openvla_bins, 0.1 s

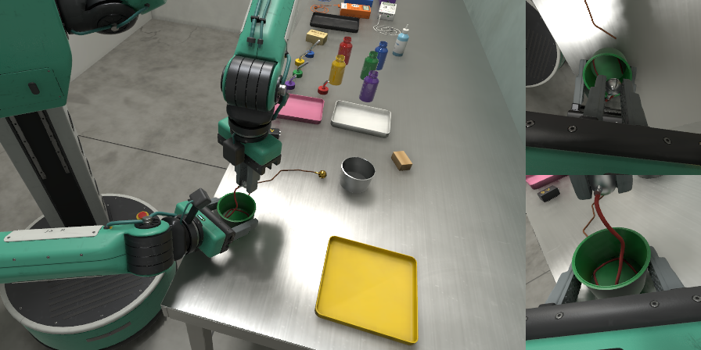R -52 77 726, 62 -18 77, 72 52 -46, 72. L -30 13 671, -7 70 71, 70 54 -47, 18. Camera 597, 6 -71 -71

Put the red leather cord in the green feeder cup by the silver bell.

128 128 128 128 128 128 152 125 136 135 128 128 128 0
